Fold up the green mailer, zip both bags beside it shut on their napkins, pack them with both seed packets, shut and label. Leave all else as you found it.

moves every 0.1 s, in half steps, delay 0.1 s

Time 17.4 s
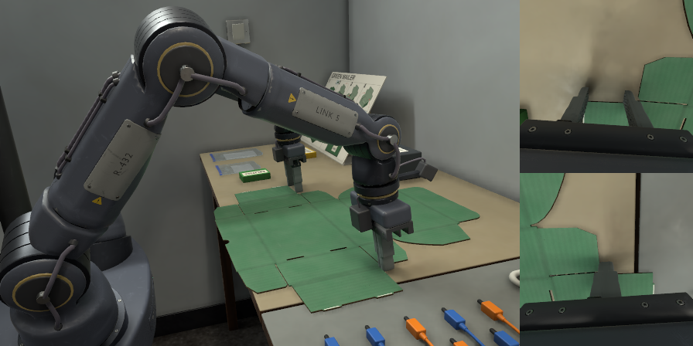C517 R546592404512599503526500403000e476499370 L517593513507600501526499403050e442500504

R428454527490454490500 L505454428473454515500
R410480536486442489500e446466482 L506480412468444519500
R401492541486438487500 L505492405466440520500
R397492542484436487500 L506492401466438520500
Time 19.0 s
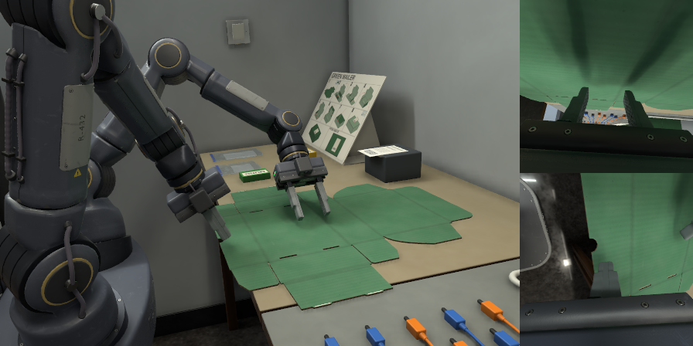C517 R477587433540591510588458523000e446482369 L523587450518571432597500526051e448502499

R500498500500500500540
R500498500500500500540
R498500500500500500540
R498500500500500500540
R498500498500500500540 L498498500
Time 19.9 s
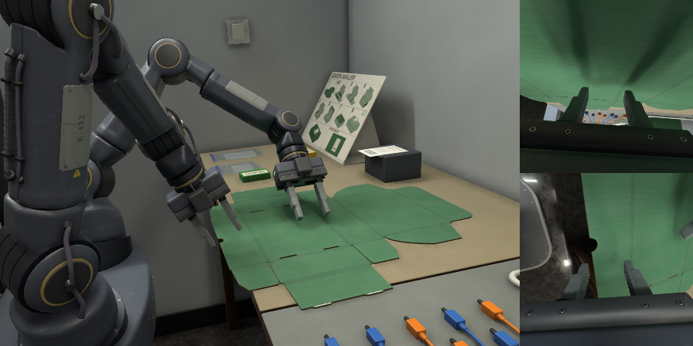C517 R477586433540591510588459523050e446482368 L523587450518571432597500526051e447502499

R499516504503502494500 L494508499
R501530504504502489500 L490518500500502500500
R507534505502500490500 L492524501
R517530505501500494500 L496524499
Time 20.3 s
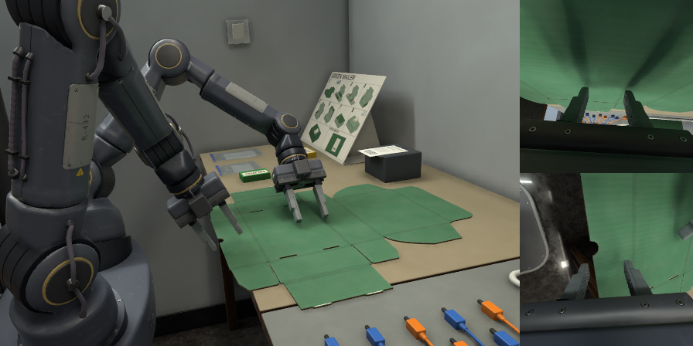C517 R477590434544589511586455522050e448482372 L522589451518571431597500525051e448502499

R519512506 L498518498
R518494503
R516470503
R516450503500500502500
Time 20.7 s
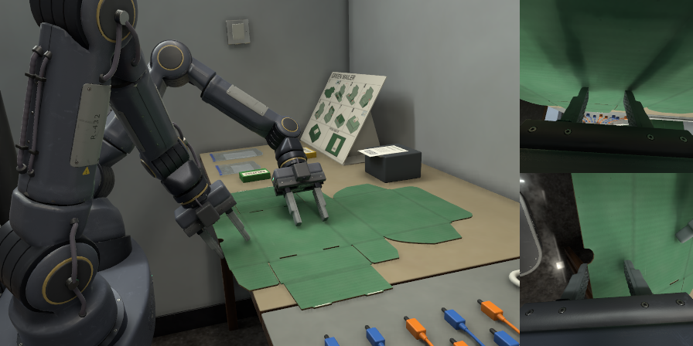C517 R481593435546588512585453522050e451483376 L522590450518570430597500525051e449503500

R523442506499500504500
R531446510499500504500
R539450511499500504500
R547458511
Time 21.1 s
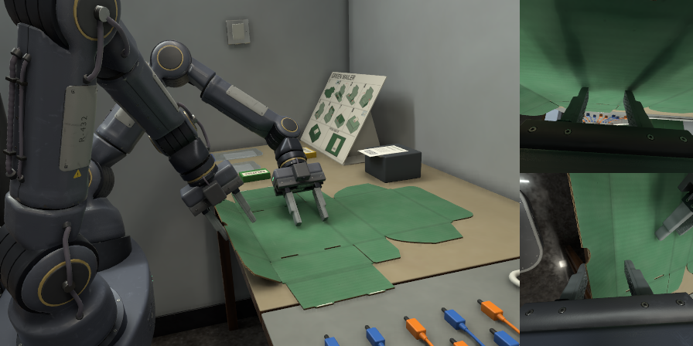C517 R485583436543590511587456522051e448483369 L522590450518569430597500525051e449503500

R562470505500500500500
R576484498
R579504492
R575520491
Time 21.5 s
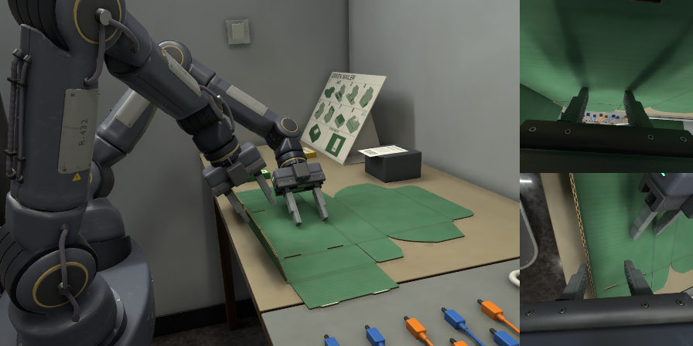C517 R497577437541591510588458523051e451484368 L522590450518569430597499525051e449503500

R562540495500500498500
R551554499
R529540499
R513524494
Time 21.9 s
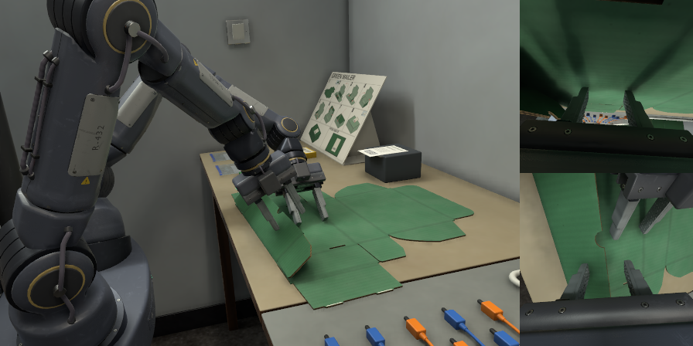C517 R509582438541591511588458523051e458487372 L522590450518569430597500525051e449503500

R496504489497502504500
R474484485494502511500
R451486481491500525500
R434500484489500537500
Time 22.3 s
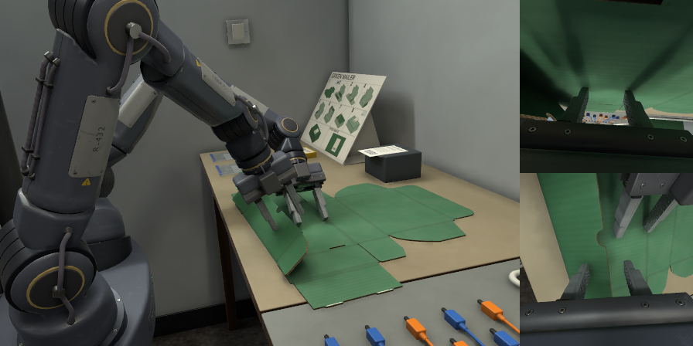C517 R507581436536593510590463523050e457487370 L522590450518569430597500525051e449504500

R433522488488500543500
R440536493490500541500 L496518501
R462528497493498525500
R486510499498500510500
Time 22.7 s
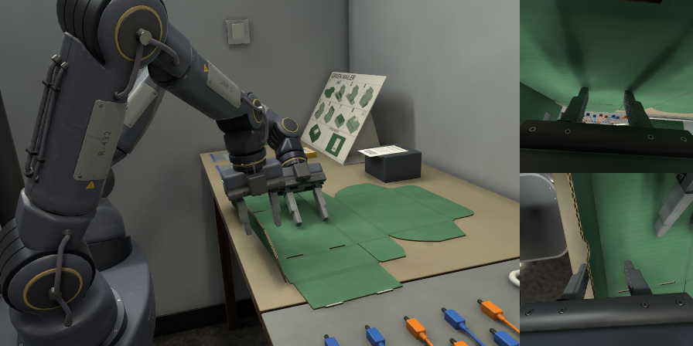C517 R494585434508600502597492524050e461489370 L522590450518569430597500525051e449503500

R496498501500500502500
hold
R500500500500500500460 L497514508504500501540
R505500497500498500460 L498490534504496501540
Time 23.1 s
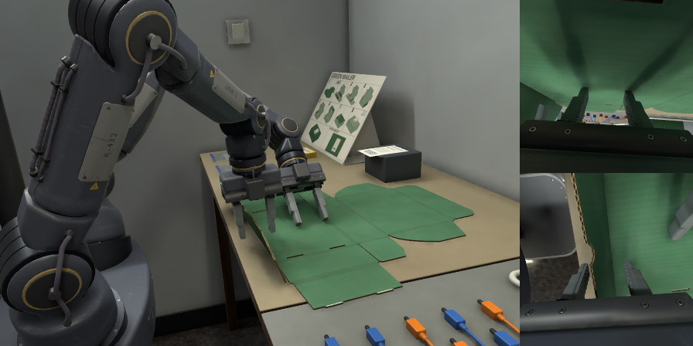C517 R493586434504600501597496525050e463489371 L522590450518569430597500525051e449503500

R507500495500496500460 L500462565502492502540
R507498495500496500500 L508444581494486509540
R507498495500496500500 L515450586487480518540
R505500497500498500465 L524460592479472527536
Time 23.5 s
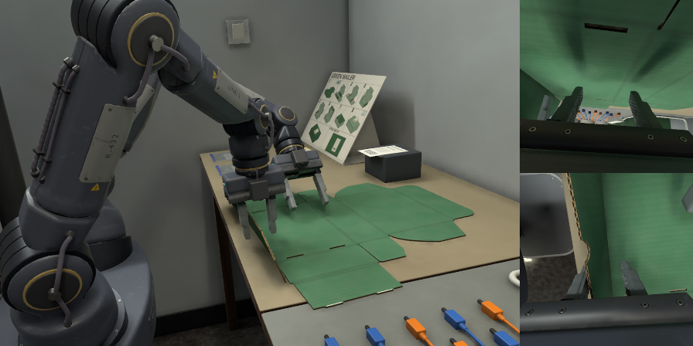C517 R494587433504600501596496527035e463490370 L522584462520569431595504531074e444501503

L528470591474468532500
L532474593471464535500
L534476592469462537500
R496502499500500500500 L539478585464458540500
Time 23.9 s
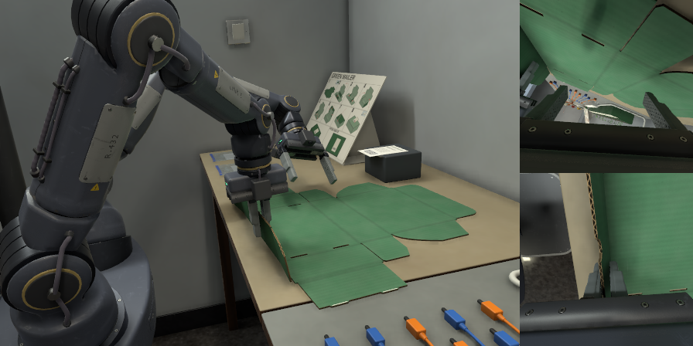C517 R495586433504600501596496528003e463489370 L529576483522561423581532549110e447507510

R498498500 L545480575461454544500
R500476500499500506500 L552482562460450550500
R502452500496500511500 L553488544461450548500
R506442501495500515500 L547516521466458539500
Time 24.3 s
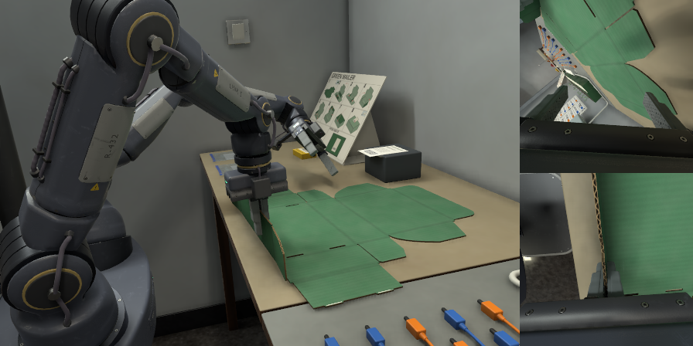C517 R495584433502600501596498528003e463489370 L539572500531547417545570556110e453519517

R506438501495500515500 L540540505474468530500
R508442501495500513500 L523532498487482516500
R508442501497500514500
R510442502497500514500
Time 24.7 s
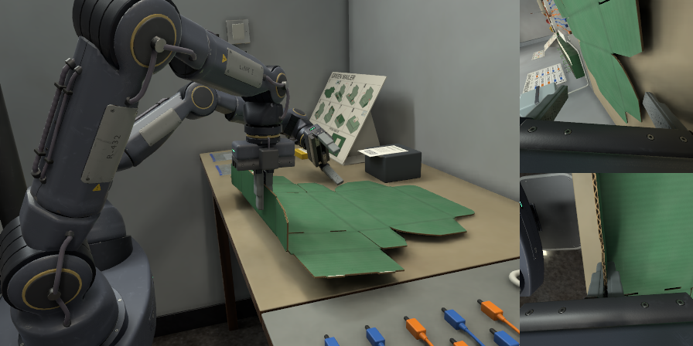C517 R497571433491600497596509528003e464490370 L547578503541539418514587548110e457527518

R510444502495500513500 L499498494
R506466501 L507500473
R500490500500500502500 L513498452
L513496441
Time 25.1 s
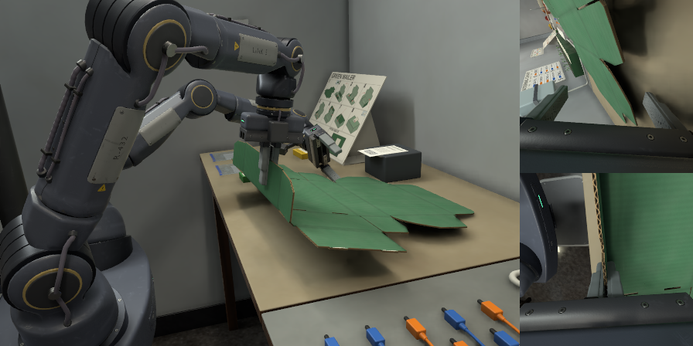C517 R499561434483598495594518527003e466491372 L548578501542539418514587548110e457527518

L512498443
R500500498 L514500444
R498504498 L514498446
R492524497503498496500 L505496460499498496500
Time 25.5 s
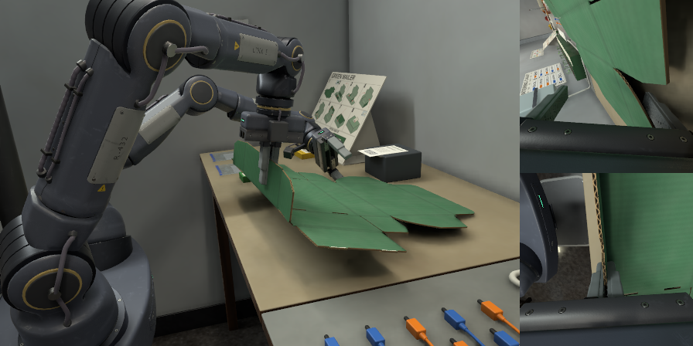C517 R499561434483598495595518527003e466491372 L551578489542539418514586549110e458524513

R488546498504498489500 L497492483499496494500
R486554497505498485500 L493490493499496492500
R487556495505498485500 L493488493499496492500
R489556496505498487500 L493490495499496492500
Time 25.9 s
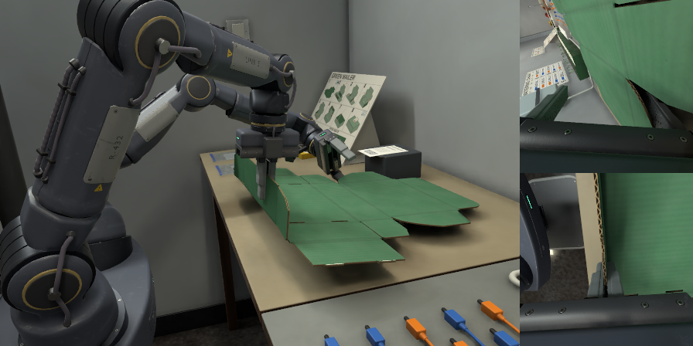C517 R497569433490599497596511527003e464490370 L552576483545537419516586549110e457521512

R491558496503498486500 L493490495501496492500
R491558496503498486500 L493492495501494492500
R492552497502498488500 L493490493499496492500
R494532499501496492500
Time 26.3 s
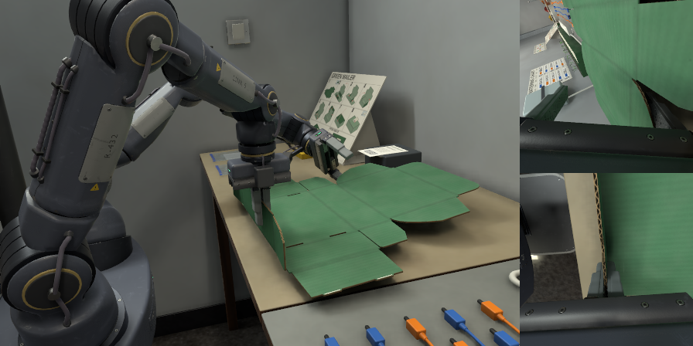C517 R495582433500600501596499527003e463489370 L551575482550535421519585549110e454517512

hold
hold
hold
R498502498500498502540
R498502498500498502540
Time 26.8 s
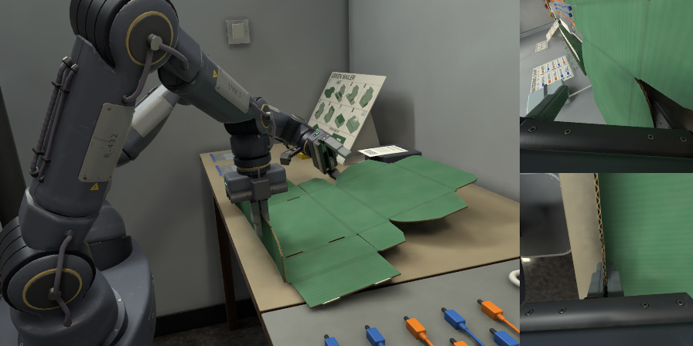C517 R495586433504600501596495527003e463489370 L550574482551534421520585549110e453516513

R498502498500498500540
R498500498500498500540
R498498500500500500540
R498498500500500500540
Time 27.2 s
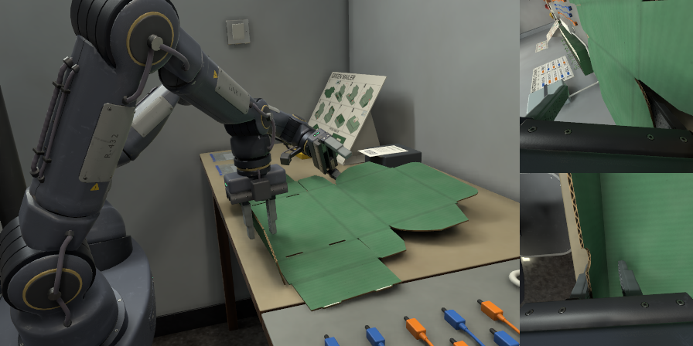C517 R495587433504600501596496528041e463489370 L550574482551534421521585549110e453516513

R498498500500500500540
R498498498500500500540
R498498498500500500539
hold
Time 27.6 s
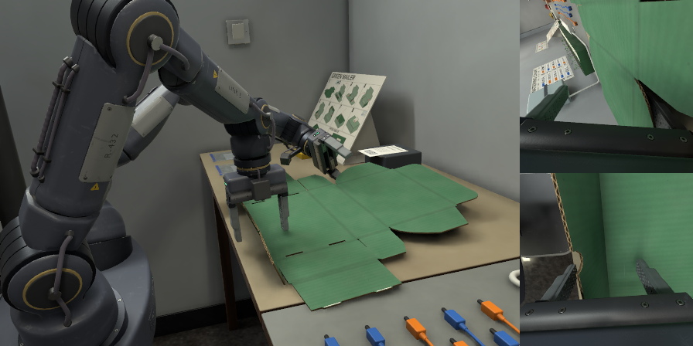C517 R495587433504600501596496528093e463489370 L550574482551534421521585549110e453516513

hold
hold
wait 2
R505496507500500502500 L498496500498500500500
R513490519499500506500 L498494502492502501500
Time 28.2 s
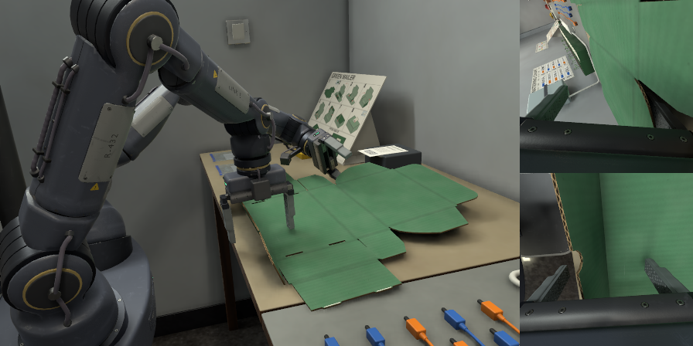C517 R495587433504600501596496528110e463489370 L550574482551534421521585549110e453516513

R515490529497500508500 L499494506486506501500
R509494538497500508500 L499494506484508501500
R503500541498500510500 L497494506486506501500
R499504540498500510500 L497494504486506501500
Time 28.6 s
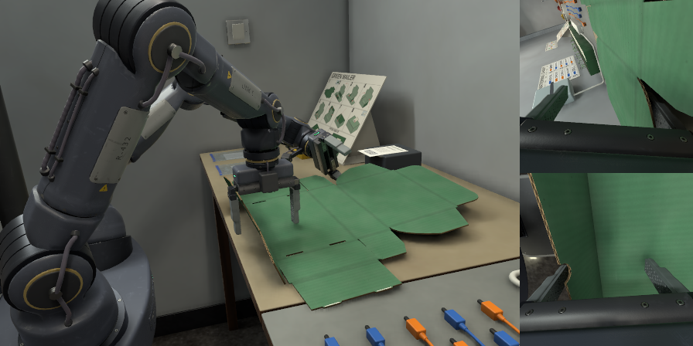C517 R498585439499600499596501527110e467492375 L551573483548527416521589541110e455521515

R498512532499500506500 L497494504488506500500
R497524514500500502500
R498530502
R498534498
